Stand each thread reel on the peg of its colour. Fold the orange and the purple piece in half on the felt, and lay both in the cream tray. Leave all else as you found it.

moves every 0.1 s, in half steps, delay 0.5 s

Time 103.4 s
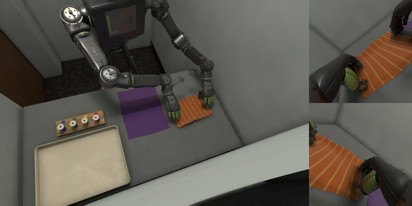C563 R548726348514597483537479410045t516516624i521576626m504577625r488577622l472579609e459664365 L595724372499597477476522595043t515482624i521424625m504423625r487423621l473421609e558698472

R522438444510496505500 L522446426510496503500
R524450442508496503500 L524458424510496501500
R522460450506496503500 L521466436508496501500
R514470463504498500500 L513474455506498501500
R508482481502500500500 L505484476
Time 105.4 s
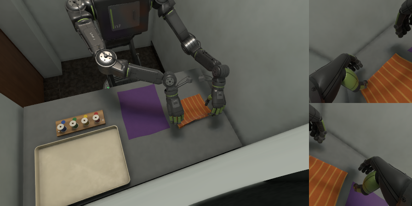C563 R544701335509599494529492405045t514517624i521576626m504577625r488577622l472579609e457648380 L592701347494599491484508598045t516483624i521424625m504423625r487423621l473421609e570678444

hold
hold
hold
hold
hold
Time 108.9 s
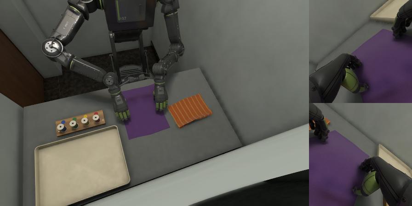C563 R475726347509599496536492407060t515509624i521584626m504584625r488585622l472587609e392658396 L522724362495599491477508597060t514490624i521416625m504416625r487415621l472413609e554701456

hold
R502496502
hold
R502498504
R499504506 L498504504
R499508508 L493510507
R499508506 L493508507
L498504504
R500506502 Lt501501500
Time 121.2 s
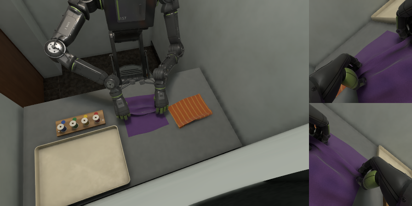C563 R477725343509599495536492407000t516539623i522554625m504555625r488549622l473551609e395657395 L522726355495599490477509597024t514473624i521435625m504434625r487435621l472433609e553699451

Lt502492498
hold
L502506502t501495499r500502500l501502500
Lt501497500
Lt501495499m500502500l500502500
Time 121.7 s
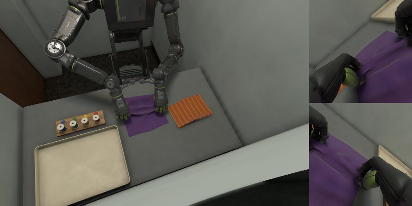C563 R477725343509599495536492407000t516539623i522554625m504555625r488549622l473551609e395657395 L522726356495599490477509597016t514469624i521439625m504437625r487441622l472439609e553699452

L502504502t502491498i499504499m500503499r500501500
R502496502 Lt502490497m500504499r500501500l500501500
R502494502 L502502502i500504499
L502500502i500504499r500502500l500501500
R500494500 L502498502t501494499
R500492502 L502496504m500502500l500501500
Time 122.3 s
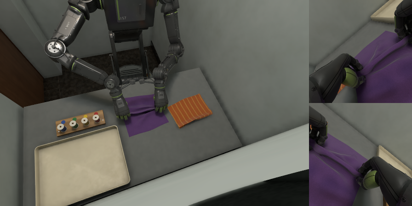C563 R477725343509599495536492407000t516539623i522554625m504555625r488549622l473551609e395657395 L522726356495599490477509597011t514467624i521443625m504440625r487445622l473443609e553699452

R500488502 L502490502i500504499l500501500
R500484502 L502484502t501494498i500505498m500503499r500501500l500502500
R500478502 L500476502i500505498r500502500
R500472502 L500472502t500494498m500502500
R500468502 L500468500
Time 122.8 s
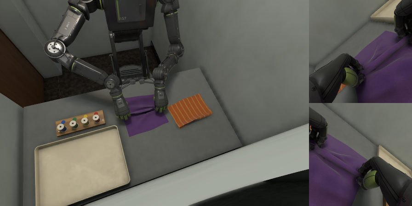C563 R477725342509599496536492407000t516539623i522554625m504555625r488549622l473551609e395657395 L522726356495599490477509597003t515461622i521445625m504443624r487447622l472445609e553699452

R500470502 L500470502
R500480502 L500480502
Li499505499m500502499
R502498502
Ll500501500
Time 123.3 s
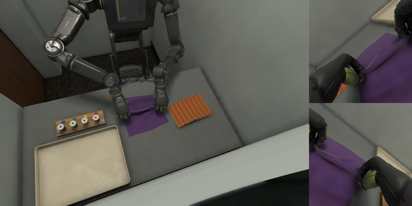C563 R477720343509599495537492407000t516539623i522554625m504555625r488549622l473551609e394655395 L522722356495599490477509597001t516461623i521445625m504444624r487449622l472447609e553698451

Lt501493498i500505498m500502499r500501500
hold
R499490506498500500500 L499488506498500500500i500505498
R497476510496500500500 L499474510494500497500
R496456516490500497500 L496454518490500497500
R493440523485500494500 L493436527486500497500
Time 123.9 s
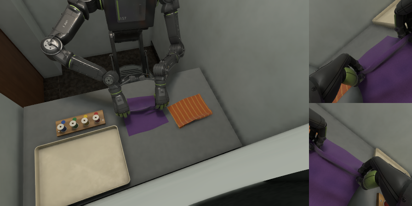C563 R477716343510599496536492407000t516539623i522554625m504555625r488549622l473551609e393653394 L522718356495599490477509597001t515461623i521446625m504444625r487449622l472447609e553697450

R491428529483500492500 L493422531482500496500
R491422531483500492500 L490418533482500496500e514494500
R493422531481500494500 L493418531482500496500
R493426529483500494500 L493420529482500496500
R493438523487500495500 L493432525484500496500
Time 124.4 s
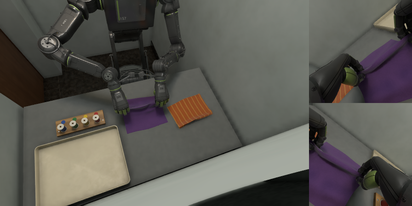C563 R476710345511599490536487408000t516539623i522554625m504555625r488549622l473551609e391652395 L521711358497599485477514596001t516461623i521446625m504444625r487450622l472448609e554698450

R496456518490500495500 L494450519490500497500
R499474512494500497500 L499472512494500499500
L499488506
hold
hold
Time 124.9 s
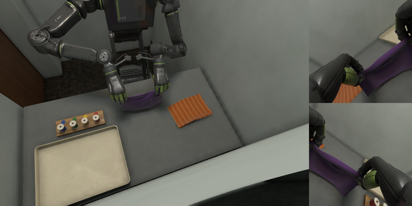C563 R474690352518595474535469411000t516539623i522554625m504555625r488549622l473551609e382647399 L519690366501595468478532592001t516461623i521446625m504444625r487450622l472448609e557696450

hold
L502498502
hold
hold
hold
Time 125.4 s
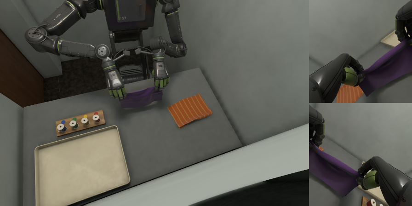C563 R473685353519594471534466413000t516539623i522554625m504555625r488549622l473551609e380645400 L518685368501593464478535591001t516461623i521446625m504444625r487450622l472448609e556696449

R502510496 L502512496502500500500
R505526487504500502500 L505528487504500500500
R511544475506500503500 L509544475508500501500
R514554461508500503500 L514554463510500503500
R517554452510500503500 L517554452510500503500
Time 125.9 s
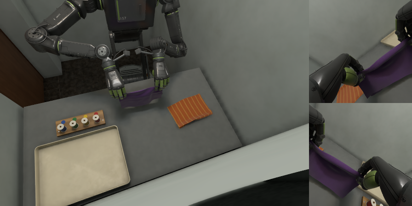C563 R473686353519594471534466413000t516539623i522554625m504555625r488549622l473551609e380645400 L518685368501593464478535591001t516461623i521446625m504444625r487450622l472448609e556696449

R518548446510500505500 L518548446510500503500
R518544444508500505500 L518544444508500503500
R520544444508500503500 L518544444508500503500e497480474
R520544444510500503500 L518544444510500503500e508468467
R520544442510500503500 L520544442510500503500e504464462
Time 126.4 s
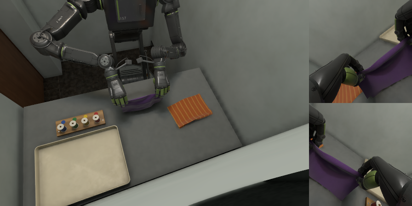C563 R476696346517595476535471411000t516539623i522554625m504555625r488549622l473551609e384649398 L521695361500596471478529593001t516461623i521446625m504444625r487450622l472448609e556697450

R520544442508500505500 L522544442508500501500e490468463
R518544442508500505500 L520544442508500501500e478470461
R518544444508500505500 L518542444510500503500
R518542446508502503500 L516540445510500503500
R515532457506502503500 L513530455506500503500
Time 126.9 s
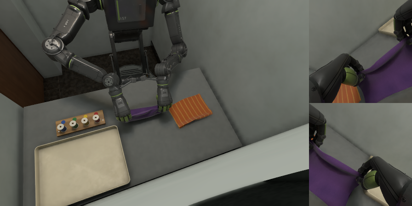C563 R481710330514598485536481409000t516539623i522554625m504555625r488549622l473551609e396652393 L525709345498598480477519596001t516461623i521446625m504444625r487450622l472448609e555692444

R509522471504500502500 L509520471502500500500
R503508486 L505508489500500500500
L502500498
hold
hold
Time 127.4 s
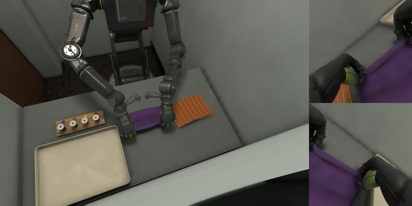C563 R486722315510599494536490407000t516539623i522554625m504555625r488549622l473551609e415655390 L530721329495599490477509597001t516461623i521446625m504444625r487450622l472448609e550683433

hold
hold
R500480504498500500500 L500480504498498500500
R499460506496500498500 L498458504496498498500
R497434508492500497500 L499432506492500497500
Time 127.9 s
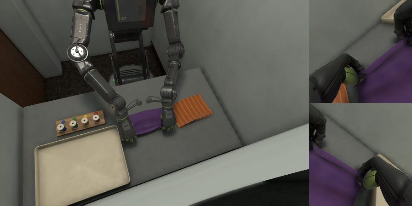C563 R486724312509599495537492407000t516539623i522554625m504555625r488549622l473551609e422657390 L531724326495599491477508597001t516461623i521446625m504444625r487450622l472448609e547680430

R497416510490500497500 L499414508488502497500
R497402510489502495500 L499404510486500497500
R499400510487502495500 L499400508486500498500
R497400510487500495500 L499400508488500499500
R497400508489500495500 L499402508488500497500e517474490
R497402508489500495500 L497402508486500497500
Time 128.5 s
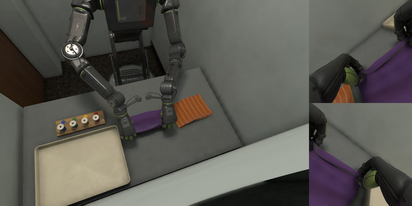C563 R486714312511599491536487408000t516539623i522554625m504555625r488549622l473551609e417653389 L531713327497599486477513596001t516461623i521446625m504444625r487450622l472448609e549680430

R499408508488500497500 L499410508488500497500
R499430508492500497500 L499428506490500499500
R501450506494500497500 L500450504494500499500
R500474504 L500474504
hold
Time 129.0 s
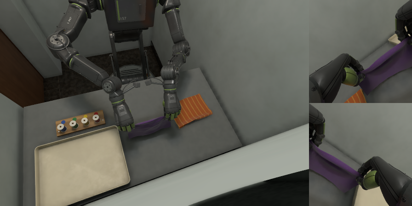C563 R486688313516596479535474410000t516539623i522554625m504555625r488549622l473551609e407642389 L531687328500597474477525594001t516461623i521446625m504444625r487450622l472448609e554676430

hold
hold
hold
hold
L502498502
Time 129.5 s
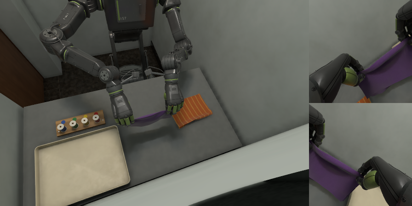C563 R486674314518595473534468411000t516539623i522554625m504555625r488549622l473551609e403636389 L531673329501595468478531592001t516461623i521446625m504444625r487450622l472448609e555671428

hold
hold
hold
hold
hold
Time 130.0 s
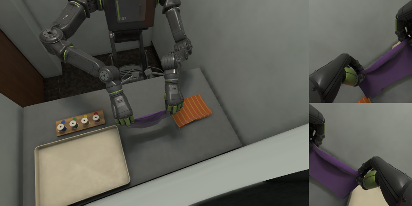C563 R486674314518595473534468411000t516539623i522554625m504555625r488549622l473551609e403636389 L530673329501595468478531592001t516461623i521446625m504444625r487450622l472448609e555671428

hold
hold
hold
Re504522498 Le498498498
Re504542500
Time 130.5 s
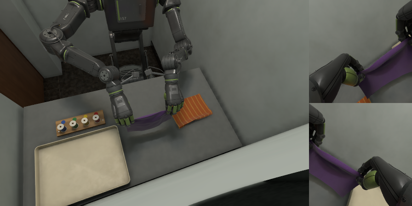C563 R486674314518595473534468411000t516539623i522554625m504555625r488549622l473551609e403636389 L531673329501595468478531592001t516461623i521446625m504444625r487450622l472448609e555671428

Re508552501
Re514556502
R500496502e514552503 L500496502498500500500
Re518550504
Re519550506
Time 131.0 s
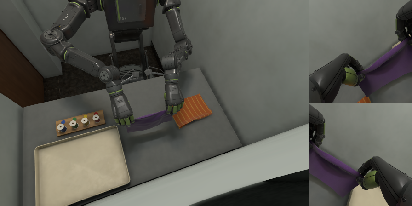C563 R486674314518595473534469411000t516539623i522554625m504555625r488549622l473551609e403637389 L531673329501595468478531592001t516461623i521446625m504444625r487450622l472448609e555671428

Re525550507
Re527550509
R500498502e531548509
R500496502e533544510
Re525530509
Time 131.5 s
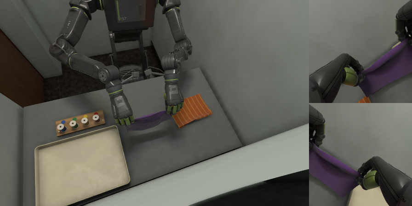C563 R486674314518595474534469411000t516539623i522554625m504555625r488549622l473551609e406651390 L531673329501595468478532592001t516461623i521446625m504444625r487450622l472448609e556672428

hold
hold
R500498502
hold
hold
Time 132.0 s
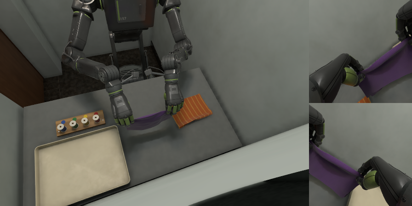C563 R486674314518595474535469411000t516539623i522554625m504555625r488549622l473551609e412664393 L531673329501595468478532592001t516461623i521446625m504444625r487450622l472448609e556672428

hold
hold
B502499499
B508494496
B517485492
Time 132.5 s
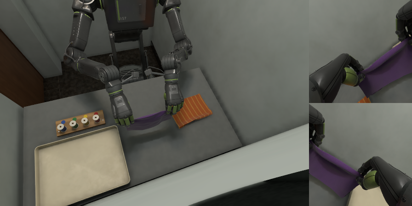C563 R486674314518595473535469412000t516539623i522554625m504555625r488549622l473551609e414666393 L531673329501595468478532592001t516461623i521446625m504444625r487450622l472448609e556671428

B527476488
B536469483
B543464480
B546460478
B547459478
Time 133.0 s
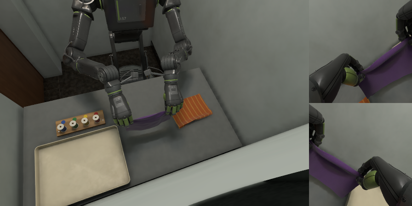C563 R484673313517595473534468411000t516539623i522554625m504555625r488549622l473551609e413666392 L529672327500594467478532592001t516461623i521446625m504444625r487450622l472448609e555671426

B546460478
B542463480
B536469483
B529475487
B520483491
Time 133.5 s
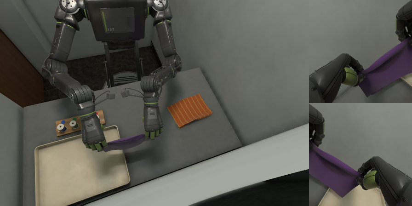C563 R458675286515595472528469409000t516539623i522554625m504555625r488549622l473551609e395666373 L504673297498595468485531594001t516461623i521446625m504444625r487450622l472448609e538671398

B510492495
hold
hold
hold
hold
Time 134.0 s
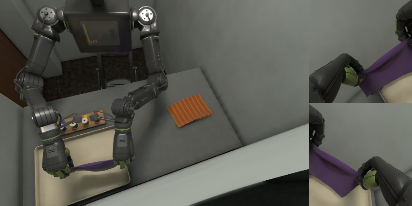C563 R432674264514595471522469407000t516539623i522554625m504555625r488549622l473551609e373666353 L478673272496595468491532594001t516461623i521446625m504444625r487450622l472448609e519672368

hold
hold
hold
hold
hold
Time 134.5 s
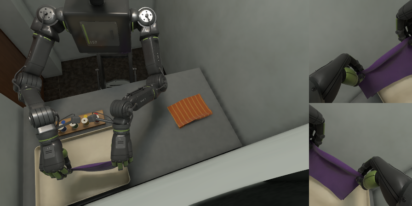C563 R431674264513595471521469408000t516539623i522554625m504555625r488549622l473551609e371666351 L478673271496595468491532594001t516461623i521446625m504444625r487450622l472448609e517672365

hold
hold
hold
hold
hold
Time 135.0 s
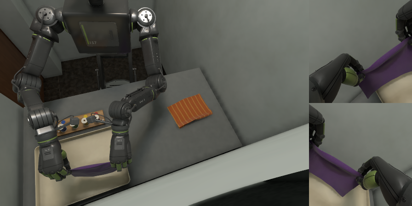C563 R431674263514595471521469407000t516539623i522554625m504555625r488549622l473551609e371666351 L477673270496595468492532594001t516461623i521446625m504444625r487450622l472448609e516671365

hold
R500496504 L500498504
R489498513e479494504 L490498515
R475498525500502500500e461492510 L476498532500502500500
R457498544500504500500e446502520 L460500552500504500500
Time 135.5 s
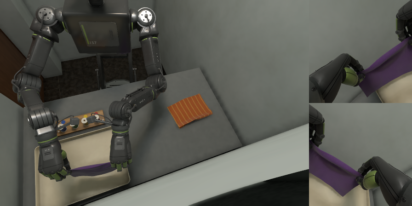C563 R431674263514595471521469407000t516539623i522554625m504555625r488549622l473551609e371666351 L477673270496595468491532594001t516461623i521446625m504444625r487450622l472448609e516671365

R446500556500504500500 L448500567500504500500e503516508
R437502564500506500500 L441500576500506500500e507508507
R433502565500506500500 L441500576500506500500e497510506
R433506563500506500500 L441502578500506500500
R437516558502506500500 L444506574502504500500
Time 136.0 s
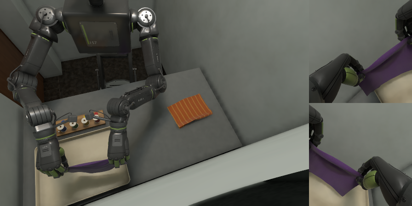C563 R427674266513595471520469407000t516539623i522554625m504555625r488549622l473551609e366665352 L474673275496595468492532595001t516461623i521446625m504444625r487450622l472448609e516673366

R454534539504504500500 L453522563504504500500
R472554517506502501500 L465540546504504498500
R490564497508500501500 L484558520506502499500
R502568484510500503500 L500568498510500501500
R511562471508500503500 L510570479510500501500
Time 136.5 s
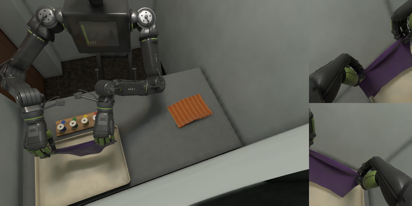C563 R410676283512594470515468407000t516539623i522554625m504555625r488549622l473551609e348668364 L457674295494594467497533595001t516460623i521445625m504445624r487450622l472448609e515678368

R514554461506500501500 L516564467508500499500m501502500e507508509
R517548454 L519556456e508500503
R518542450502500500500 L522550448504500500500t500493498e502496498
R520540448502500502500 L524546444504500500500i499507498m500502499e499494494
R520540448502500502500 L524544442504500500500l500501500
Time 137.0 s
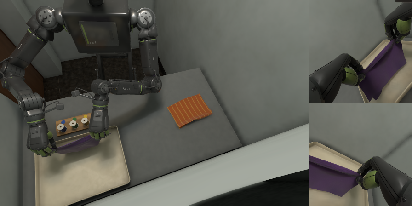C563 R405691284511596476515475404000t516539623i522554625m504555625r488549622l473551609e342672370 L450688301493596473499527596000t516460623i521445625m504445624r487450622l472448609e512685372

R520540448502502500500 L524544442
R520540446504502500500 L524544442502500500500t500492497m500503499r500501500
R520540448 L524544444502500500500
R520540448502500502500e556474464 L524544442502498500500
R520540450502500502500e561464460 L524542442502498500500
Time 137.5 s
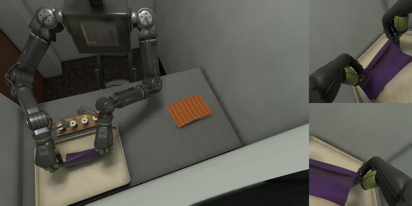C563 R410705271510597480515478404000t516539623i522554625m504555625r488549622l473551609e353675364 L455703288493597478499522598000t516461623i521445625m504445625r487450622l472448609e512685373

R518536448502500500500 L522540444504500500500i500507498
R516532460502500500500 L519536456
R513522471 L516526467
R507508487 L512512483t500491497l501501500
hold
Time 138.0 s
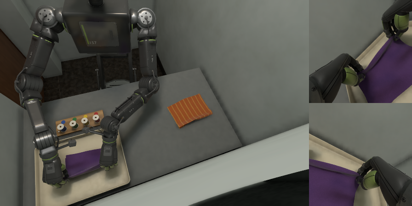C563 R415717256509598483515482403000t516539623i522554625m504555625r488549622l473551609e367673356 L460715273493598481499519598000t516461623i521445625m504446625r487451622l472449609e508682370

hold
R499498506500500500500
R500498504
hold
hold
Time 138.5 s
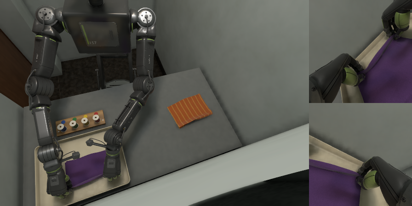C563 R418724247509598485515483402000t516539623i522554625m504555625r488549622l473551609e384667349 L463723264493598483499517599000t516461623i521446626m504446625r487451622l472449609e501676365

hold
R500496502 L502496500
R500494500t499500500i499501500m500503500r499506501l499506501 L502496498t499498499i500501499m500497500r500494501l498494501e497484490
R502494498t499489501i499512501m500512501r499515501l498516501 L502494496t499510501i500489500m500487501r500482501l498485501e497480488
R502494498t499481502i500519501m500515500r500519500l498521500 L504496496t499519501i500482500m500486500r500480500l500478500e497482488
R502494498i500518500m500516500r501520500l501515499 L500494496t499519501i500482500m500485500r501485500l501481499
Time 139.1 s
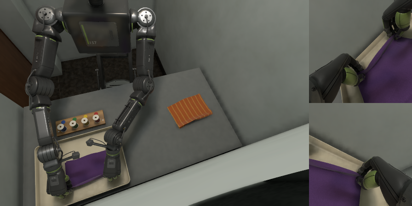C563 R418724247510598485515483402000t516539623i522554625m504555625r488549622l473551609e385667349 L463723264493598483499517599000t516461623i521446626m504446625r487451622l473450609e501676365

R502494498t500490501i500510500r501512499l501509499 L500494498t499511500m500490500r500490499
R504494500t500496500l502506499 L500494498t500504500r500494499l501495499
R504496502l501504500 L500494498e491484489
R508498503502498500500e525478493 L500494496r500498500e489476489
R504492500500500500500e523468490 L502492496e491480491
